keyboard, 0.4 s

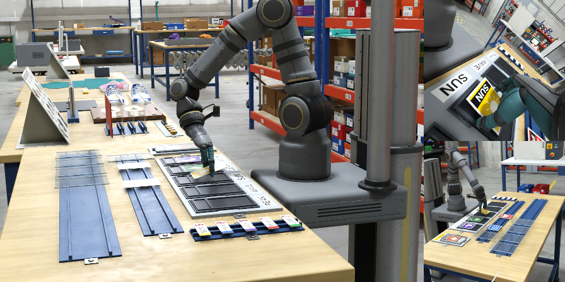R -17 395 1570, 13 99 2, 22 -1 -98, 41, tips 13 3 104, 13 75 105, 5 37 60. Base. Camera 423, 0 20 98, 100 2 0

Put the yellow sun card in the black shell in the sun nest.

> f3 j1 x3
